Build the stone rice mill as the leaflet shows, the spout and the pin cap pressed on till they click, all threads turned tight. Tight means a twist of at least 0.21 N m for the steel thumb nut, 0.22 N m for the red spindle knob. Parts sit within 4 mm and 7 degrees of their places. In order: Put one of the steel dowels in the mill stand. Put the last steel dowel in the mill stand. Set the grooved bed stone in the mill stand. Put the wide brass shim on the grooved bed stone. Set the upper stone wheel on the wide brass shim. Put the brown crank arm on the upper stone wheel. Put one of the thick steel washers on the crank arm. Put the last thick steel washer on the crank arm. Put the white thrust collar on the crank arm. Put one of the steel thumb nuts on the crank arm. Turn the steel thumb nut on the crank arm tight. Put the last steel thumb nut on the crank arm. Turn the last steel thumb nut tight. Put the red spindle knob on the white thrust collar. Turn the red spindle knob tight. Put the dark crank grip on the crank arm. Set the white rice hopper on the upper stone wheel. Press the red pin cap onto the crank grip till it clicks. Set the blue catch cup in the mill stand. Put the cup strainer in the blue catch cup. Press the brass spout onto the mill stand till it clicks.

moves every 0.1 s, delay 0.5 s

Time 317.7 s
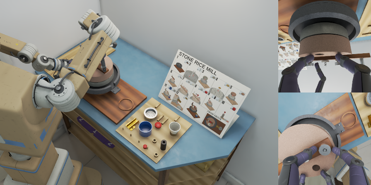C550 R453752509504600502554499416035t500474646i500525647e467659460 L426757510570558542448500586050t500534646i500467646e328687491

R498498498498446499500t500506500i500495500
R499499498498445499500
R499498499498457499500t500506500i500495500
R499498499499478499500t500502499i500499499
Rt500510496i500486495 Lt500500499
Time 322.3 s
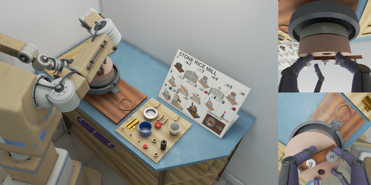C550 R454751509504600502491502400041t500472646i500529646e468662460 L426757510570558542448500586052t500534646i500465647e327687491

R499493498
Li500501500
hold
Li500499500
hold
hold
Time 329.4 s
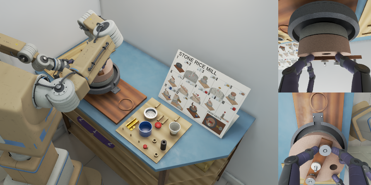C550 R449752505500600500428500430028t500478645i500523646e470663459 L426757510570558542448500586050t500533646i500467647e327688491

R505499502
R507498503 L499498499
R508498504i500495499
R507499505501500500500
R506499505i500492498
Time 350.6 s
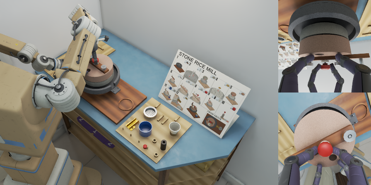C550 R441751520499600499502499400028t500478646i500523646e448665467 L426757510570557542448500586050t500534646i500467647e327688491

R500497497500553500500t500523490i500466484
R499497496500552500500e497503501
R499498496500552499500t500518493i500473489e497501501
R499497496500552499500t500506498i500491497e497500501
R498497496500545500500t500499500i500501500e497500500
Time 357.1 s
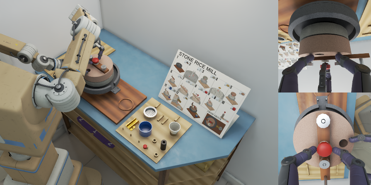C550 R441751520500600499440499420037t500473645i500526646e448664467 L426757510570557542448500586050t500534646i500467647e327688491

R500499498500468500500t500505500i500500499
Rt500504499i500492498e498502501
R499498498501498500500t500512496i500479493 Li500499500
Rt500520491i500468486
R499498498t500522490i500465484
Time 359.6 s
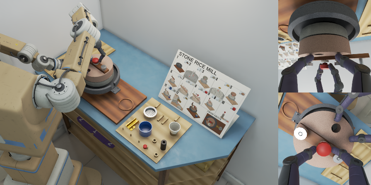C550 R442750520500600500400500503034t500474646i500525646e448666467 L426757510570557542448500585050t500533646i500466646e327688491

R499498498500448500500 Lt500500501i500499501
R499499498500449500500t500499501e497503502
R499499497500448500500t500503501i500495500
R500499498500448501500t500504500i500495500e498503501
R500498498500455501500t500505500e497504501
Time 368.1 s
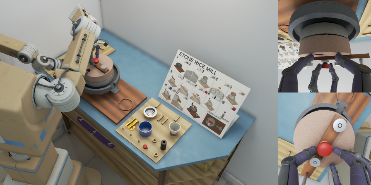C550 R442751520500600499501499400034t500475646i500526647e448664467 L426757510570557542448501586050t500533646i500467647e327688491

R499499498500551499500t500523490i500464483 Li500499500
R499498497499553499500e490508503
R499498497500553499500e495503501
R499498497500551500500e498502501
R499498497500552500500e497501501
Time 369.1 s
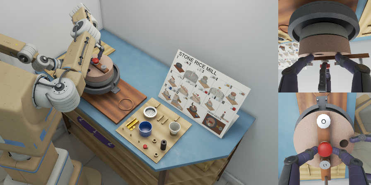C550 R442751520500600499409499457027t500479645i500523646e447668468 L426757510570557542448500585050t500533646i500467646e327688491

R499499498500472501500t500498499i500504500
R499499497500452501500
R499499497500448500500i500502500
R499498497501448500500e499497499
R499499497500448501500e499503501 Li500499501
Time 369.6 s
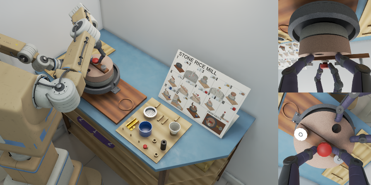C550 R442751520500600499402500518032t500475646i500524646e447667468 L426757510570557542448500585050t500534646i500467646e327688491

R500499498500448501500e497504501
R500499498500448500500t500499501e495503501
R500498498500449500500e497504502 Lt500501501
R499498498500448500500t500503501i500495500
R499499497500448501500e499502501
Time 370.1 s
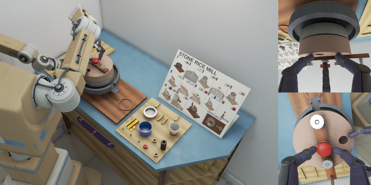C550 R441751520500600499426499433037t500474645i500527646e448664467 L426757510570557542448500586050t500533646i500467646e327688491

R499499498500455501500t500504500i500495500
R500499498500490500500t500505500i500500501e497509503
R500499498501528499500t500508497i500487496 Lt500501500i500498500
R500499497500548499500t500516494i500473489
R500499497500552500500t500520492i500467485e495508501
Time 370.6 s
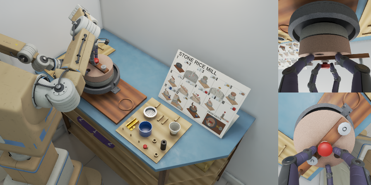C550 R441751520500600499519499402032t500475646i500524647e448664467 L426757510570557542448500586050t500533647i500467647e327688491

R499498498500552500500t500521491i500466484 Lt500501500
R499498497500552499500e495502501
R499498497500552499500
R499498497500552500500t500521491e498501500 Li500498500
R499498497500553500500e498499500
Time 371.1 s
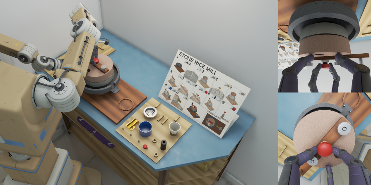C550 R442751520500600499463499407027t500479645i500522646e447668468 L426757510570557542448500585050t500533646i500467647e327688491

R499498497500551499500t500516494i500475490
R498498497500551499500t500506498i500491497e494503501
R498498497500545500500t500499500i500501500e497500500 Lt500501500
R498498497500511500500t500498500i500503500
R499499497500473500500t500497500i500505500
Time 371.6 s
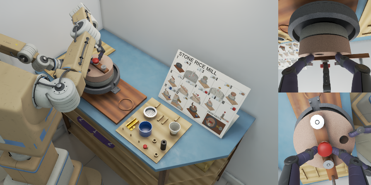C550 R442751520500600499403500476027t500478645i500522646e447668468 L426757510570557542448500585050t500533646i500467646e327688491

R499499497500452501500
R499498497500448501500
R499498497500448501500e499498500
R500499498500449500500e499503502 Li500498501
R500499498501449500500t500499500i500501500e496504500
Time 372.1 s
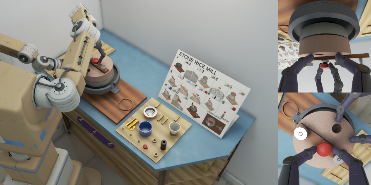C550 R442751520500600499400500502034t500474646i500524646e447667468 L426757510570557542448500585050t500533646i500467646e327688491

R499499498500449500500
R499499497500447501500t500499500e498503501
R499498498500448501500t500505500i500496500
R500499498500449500500t500505500e497504502
R500499498500451500500t500505500i500496500e496505502
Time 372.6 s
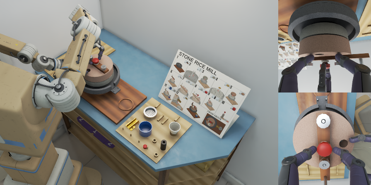C550 R442751520500600499439499421038t500473646i500527646e448665467 L426757510570557542448500585050t500533646i500467647e327688491

R500499498500469500500t500501500i500499500
Rt500508497i500486496
Rt500517494i500474490
Rt500522490i500466484
R499498498501503500500i500468485 Li500498500
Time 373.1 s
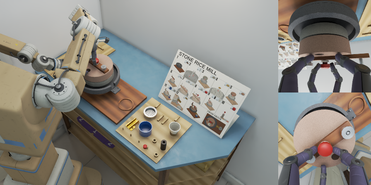C550 R442751520500600499533499406032t500477646i500525647e448665467 L426757510570557542448500586050t500533646i500467647e327688491

R499498498501518500500t500522491i500466485
R499497498500534500500
R499497498500543500500
R499498497500545500500
R499498497500545500500e495507501
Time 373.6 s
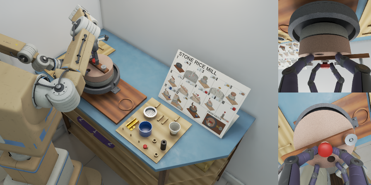C550 R442751520500600499533499406027t500479645i500523646e448664467 L426757510570557542448500586050t500533646i500467647e327688491

R498498497500544499500
R498498497500544499500e496501501
R498498497500544500500
R498498497500545500500e497502501 Lt500501501
R498498497500545499500e495502501
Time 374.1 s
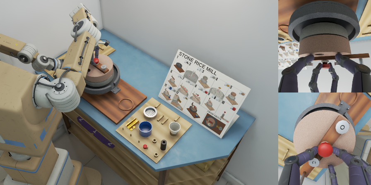C550 R442751520500600499465499406027t500479645i500523646e447668468 L426757510570557542448500585050t500533646i500467646e327688491

R498498497500544499500e496501501
R498498498500543500500t500518493i500475490e496501501 Li500498501
R498498498500544500500t500506498i500491498e497501502
R498498498500539500500t500499500i500501500e496500500
R498498498500506500500t500498500i500503500
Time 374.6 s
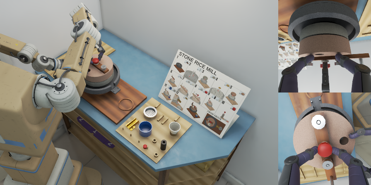C550 R442751520500600499408500461027t500478646i500522646e447668468 L426757510570557543448500585050t500534646i500467646e327688491

R499498498500470500500t500497500i500505500 Lt500501500
R499498497500451500500
R499499497500448500500t500499499
R500499497500448501500e500498500
R500499497500449501500e500503501 Li500498500
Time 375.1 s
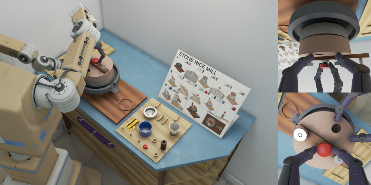C550 R441751520500600499401500511033t500474646i500524646e447667468 L426757510570557542448500585050t500534647i500467647e327688491

R500498498500448501500t500499500e500504502
R499498498501448500500t500499501e498505501
R499499498500448500500i500501500
R499499498500448500500t500504500i500495500e496502501
R499499498500448500500t500505500i500495500
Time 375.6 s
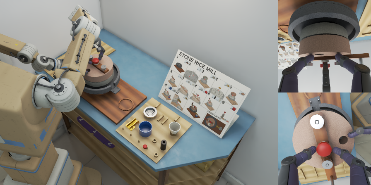C550 R442751520500600499432499427038t500473645i500527646e448664467 L426757510570557542448500586050t500533646i500467647e327688491

R500499497500453501500t500505500e499504501 Lt500501499
R500498498500487500500t500505500i500501500
R500499498500523500500t500504499i500492498
R499499498500541499500t500513495i500478492 Lt500501500
R500499497500544499500t500520491i500466485 Lt500501501
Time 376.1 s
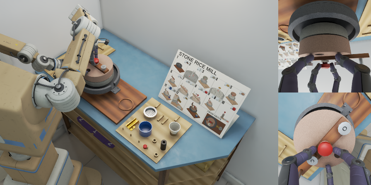C550 R441751520500600499511499401033t500475646i500525647e448664467 L426757510570557542448500585050t500534646i500467647e327688491

R499498497500544500500t500521491i500465484e496505501
R499498497500546500500t500519492i500469486
R499498497500545499500t500513495i500478492e497502502
R498498497500545499500t500514495i500477491
R499498497500498500500t500516494i500474490 L499498499500500500500
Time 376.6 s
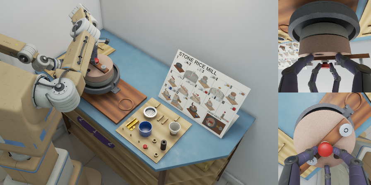C550 R442751520500600499482499402027t500479645i500523646e446668468 L426757510570557542448500586051t500534645i500467646e327688491

Rt500517494
L499499499
Lt500499500i500501500
hold
Rt500518493i500472489
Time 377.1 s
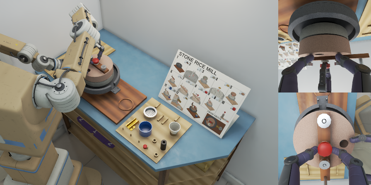C550 R442751520500600499437499422027t500478645i500522646e446668468 L426757510570557542448500585052t500534646i500466647e327688491

R500499497500504500500t500525489i500464482
R500499497500509500500t500527487i500460479 L499500499
R500498497500512500500 Li500502500
R499499497500513499500t500526488i500461480
R499499497500510499500t500525489i500462481 Lt500499500
Rt500526488i500460479
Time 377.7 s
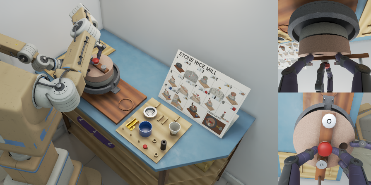C550 R442751520500600499436499423027t500479645i500522646e447668468 L426757510570557542448500585052t500534646i500466647e327688491

hold
hold
Li500502500
Lt500498500
R499498496 Li500503500
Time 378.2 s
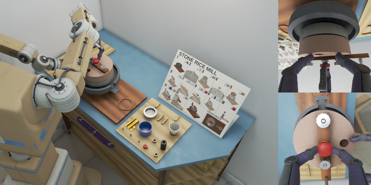C550 R442751520500600498424499435026t500479645i500522646e445669468 L426757510570557542448500585051t500534646i500466647e327688491

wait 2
R499498496501507500500e503500500 Li500502499
R499498496501512500500e503498499
R499499496500514500500e498499500 Lt500499499
R499498496500514500500e495503500
R499498496500510500500e496504501 Li500499501
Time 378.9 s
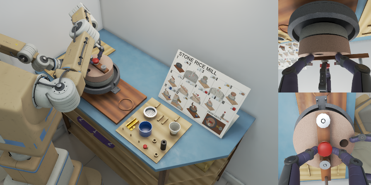C550 R442751520500600499425499434026t500479645i500522646e446669468 L426757510570557543448500585050t500534646i500467647e327688491

hold
hold
Li500498500
Rt500521491i500469486 Lt500500501
Rt500507498i500489497
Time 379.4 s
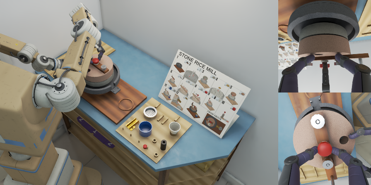C550 R442751520500600499413499450026t500479645i500522646e447668468 L426757511570557543448500585048t500533645i500469646e327688491

Rt500499500i500501500 Li500497501
Rt500497500i500503500
Rt500497500i500504500
hold
Ri500502500
Rt500499500i500502500
R500497497 L500499499
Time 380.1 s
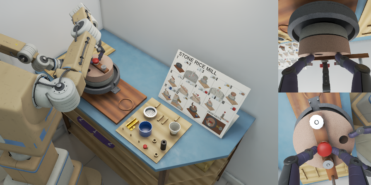C550 R442751520500600499413499451032t500475646i500524646e448668468 L426757510570557543448500585049t500533646i500467647e327688491

R500487497t500498500 L500493499t500501500
R504477494499501500500e498486498 L499487499i500498500
R518478483497501499500e515480494 L497484499499500502500i500499500
R532486471496502498500e532480489 L495485498498501505500i500501500
R542495463495502498500e542486485 L490488498497501508500
R544503461495502499500e542494483 L484491499496501510500
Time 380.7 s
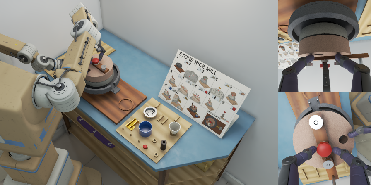C550 R442751520500600499413499451038t500473646i500527646e447667467 L426757510570558542448500585049t500533646i500467647e327688491

R542507462495502499500 L479493499496502511500
R540509461495502498500 L475494499496502512500
R538510461496502498500 L473494499495502512500
R539512460496502498500 L471494499495502512500
R539513460496502498500 L471494499495503512500
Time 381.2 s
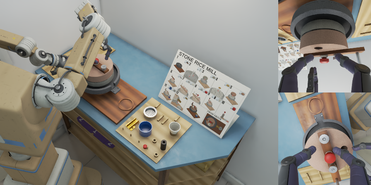C550 R459744507502600493411498454039t500471646i500527646e466658460 L422751510564566539449498586051t500534646i500467647e325680492

R537513459496502498500 L471494498495503512500
R535513459496502498500 L471494499496503511500
R535513458496501498500 L471495499496503511500e494485500
R534514458496501498500 L471495499495503512500e496485499
R534515457496502498500 L472495498495503512500e498485498
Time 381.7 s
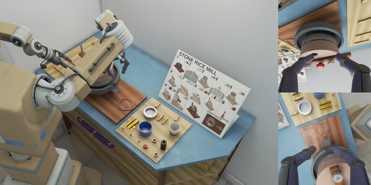C550 R480751487504599485410498457039t500471646i500527646e485659448 L408748510550581530454495589050t500534646i500467647e321672494

R532515457496502498500 L474495499495504511500
R532515455496502497500 L473495499494504511500
R530514455496501497500 L474495499494503511500
R529514455496501497500 L475496499495503511500
R528515455496502498500 L475496499495503511500
